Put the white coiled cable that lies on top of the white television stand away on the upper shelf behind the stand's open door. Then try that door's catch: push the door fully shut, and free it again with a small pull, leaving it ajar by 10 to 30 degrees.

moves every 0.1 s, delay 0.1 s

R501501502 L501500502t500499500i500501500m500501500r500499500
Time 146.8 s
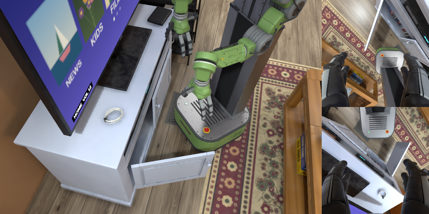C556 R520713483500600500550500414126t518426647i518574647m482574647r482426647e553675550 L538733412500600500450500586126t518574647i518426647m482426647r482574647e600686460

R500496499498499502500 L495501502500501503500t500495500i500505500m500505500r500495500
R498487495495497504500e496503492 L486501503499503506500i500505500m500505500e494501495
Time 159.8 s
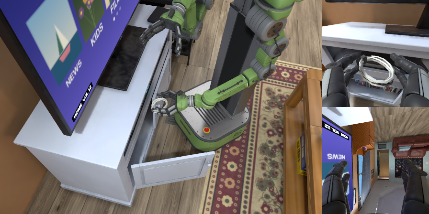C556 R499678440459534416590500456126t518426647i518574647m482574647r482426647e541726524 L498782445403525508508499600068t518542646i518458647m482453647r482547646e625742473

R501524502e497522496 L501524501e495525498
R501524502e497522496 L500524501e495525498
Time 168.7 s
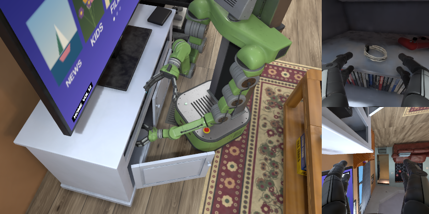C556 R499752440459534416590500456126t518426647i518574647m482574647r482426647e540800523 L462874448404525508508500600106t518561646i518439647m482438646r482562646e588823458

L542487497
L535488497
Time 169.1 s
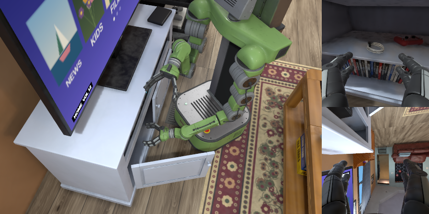C556 R499752440459534416590500456126t518426647i518574647m482574647r482426647e540800523 L479870446403525508508500600107t518562646i518439647m482439646r482562646e606824462

hold
hold
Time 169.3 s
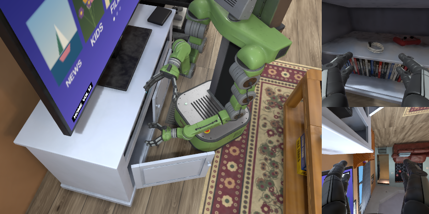C556 R499752440458534416590500456126t518426647i518574647m482574647r482426647e540800523 L481868446403525508508500600107t518562646i518439647m482439646r482562646e610823464

hold
hold
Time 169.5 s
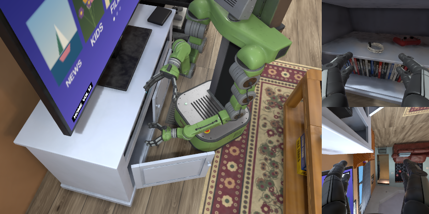C556 R499752440458534416590500456126t518426647i518574647m482574647r482426647e540800523 L481868446403524508508500600107t518562646i518439647m482439646r482562646e610823464

hold
L500501500
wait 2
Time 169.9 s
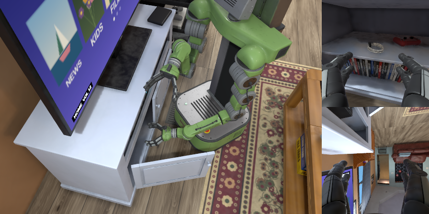C556 R499752440458534416590500456126t518426647i518574647m482574647r482426647e540800523 L481868446403524508508500600107t518562646i518439647m482439646r482562646e609823464

hold
L503489492499503497500t500494500i500505500m500506500r500494500
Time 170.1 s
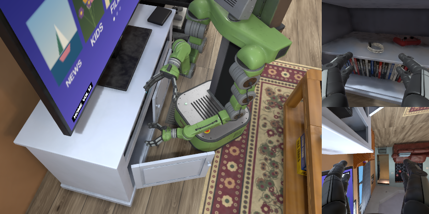C556 R499752440458534416590500456126t518426647i518574647m482574647r482426647e540800523 L481868446403524508508500600107t518562646i518439647m482439646r482562646e609823464

L507477482498507494500t500489500i500511500m500512500r500488500
L511467473497509491500t500489500i500512500m500513500r500488500
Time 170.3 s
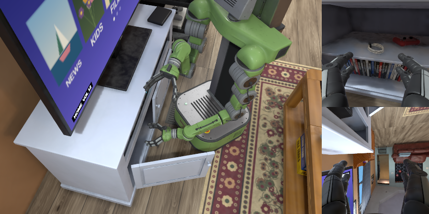C556 R499752440458534416590500456126t518426647i518574647m482574647r482426647e540800523 L481867445404526510510501599105t518560646i518440647m482440646r482561646e610823464

L513461468496511489500t500492500i500512500m500513500r500488500
L514458464496512488500t500495500i500512500m500513500r500488500
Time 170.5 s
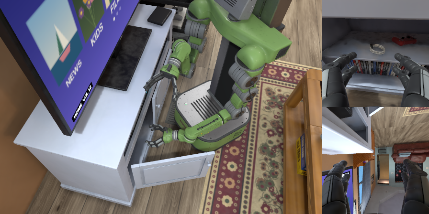C556 R499752440458534416590500456126t518426647i518574647m482574647r482426647e540800523 L484858438407534517519502598085t518551646i518450647m482450646r482551646e609822465

L514458464496512488500t500496500i500512500m500513500r500488500
L514457464495513488500t500495500i500512500m500512500r500488500
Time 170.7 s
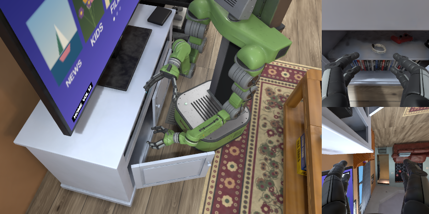C556 R499752440458534416590500456126t518426647i518574647m482574647r482426647e540800523 L487851432411540522526503597078t518549646i518455647m482456646r482546646e605821464

L513457464495513488500t500492500i500512500m500512500r500488500
L512461461495513488500t500491500i500510500m500505500r500489500
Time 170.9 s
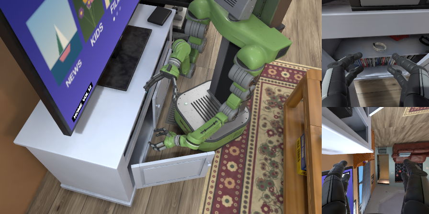C556 R499752440458534416590500456126t518426647i518574647m482574647r482426647e540800523 L491840423419550530537504593066t518545646i518463647m482465646r482537646e599820459

L511466458495513488500t500489500i500505500m500505500r500495500
L510473453495513488500t500488500i500504500m500503500r500496500
